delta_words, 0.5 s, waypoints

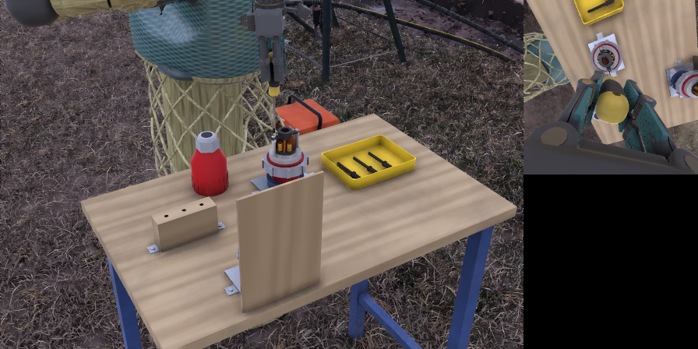R 14 587 1336, 4 100 0, -14 1 -99, 31. Base. Camera 913, -1 54 84, 100 2 0

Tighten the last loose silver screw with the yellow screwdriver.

R left 1 away 2 ccw 59 close 9 B500500500
